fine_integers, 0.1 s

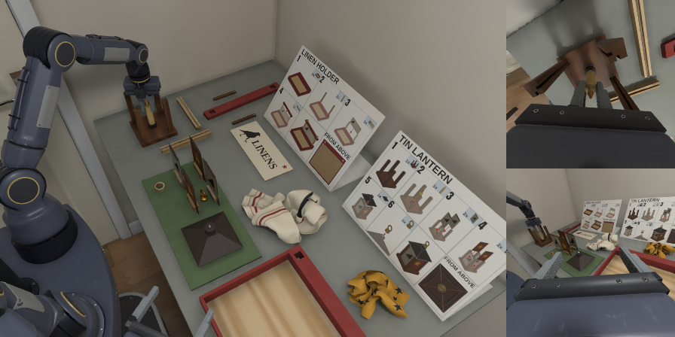R 302 -288 1081, 75 63 -18, 64 -77 -5, 110. L 472 499 912, 0 0 -100, 88 -48 0, 20. Base. Camera 278 -626 1860, 31 57 -76, 88 -48 0
30160,-28766,108070,-19969,-6776,-16378,11000,47167,49941,91227,26985,16084,77,2040,0,0,0

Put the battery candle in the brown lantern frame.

30159,-28764,108072,-19960,-6776,-16389,11000,47170,50023,90731,26987,16087,74,118,1,2,0
